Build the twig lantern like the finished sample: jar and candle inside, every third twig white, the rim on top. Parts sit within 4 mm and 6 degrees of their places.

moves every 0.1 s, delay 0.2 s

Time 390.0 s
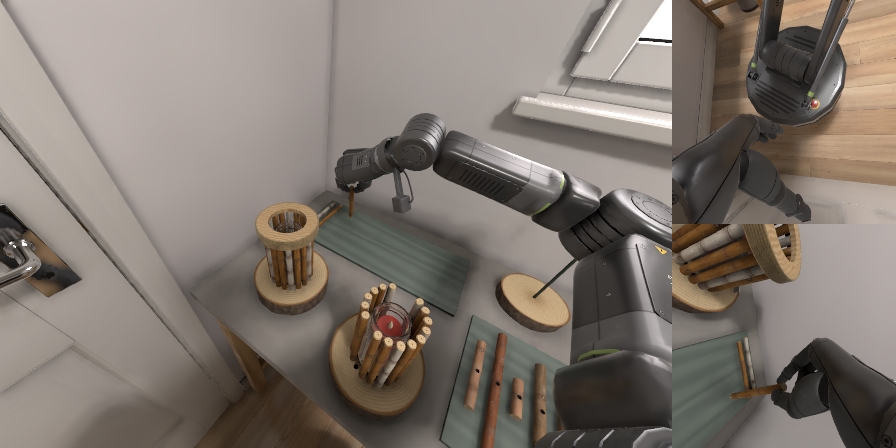C540 R516576369506582556400503506000t516535624i516557626m507544566r490540559l479540553e604549308 L425657232452588496412452502096t515512623i521394624m504394625r487393622l472396602e384596175 E476532

R514487460487488500500
R513488460487489500500
R512489460487489500500m500501499r499501499l500501499
R512490460487488500500
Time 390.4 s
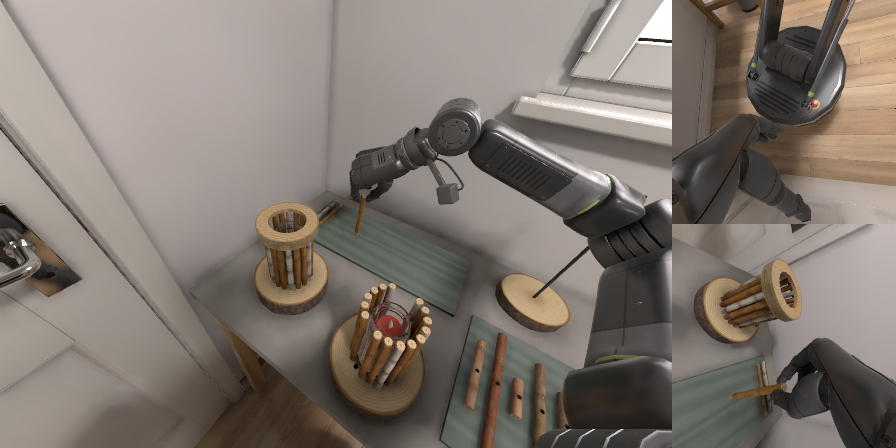C540 R521571353497591542401502490001t516535624i516557626m507544563r490541557l479541552e610548302 L425657232452588496412452502096t515512623i521394624m504394625r487393622l472396602e384596175 E476532

R511491461487488500500e510498490
R510492462488489500500
R509495463489488500500
R508498465492486500500
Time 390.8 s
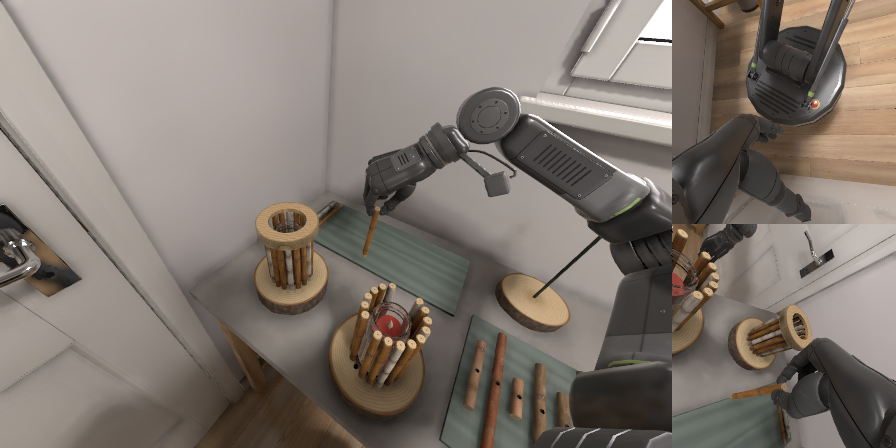C540 R525568337491596526404498474001t516535624i516557626m507545563r490542556l478542551e614548298 L425657232452588496412452502096t515512623i521394624m504394625r487393622l472396602e384596175 E476532

R506501467495483500500
R505502468498481500500
R505502469499480499500
R505503469499480499500
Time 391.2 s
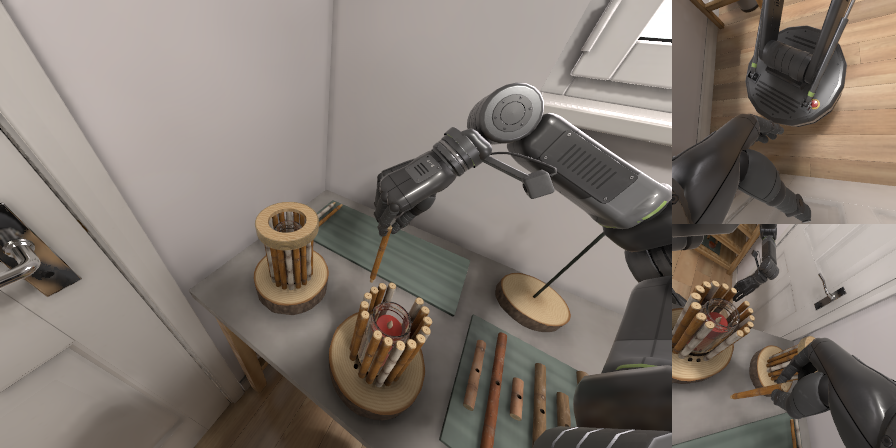C540 R527567324487598517410495456001t516535624i516557626m507545563r490542556l478542551e616549296 L425657232452588496412452502096t515512623i521394624m504394625r487393622l472396602e384596175 E476532

R504503470499481500500
R504504471499480500500
R503503476500480500500
R502502482500481500500
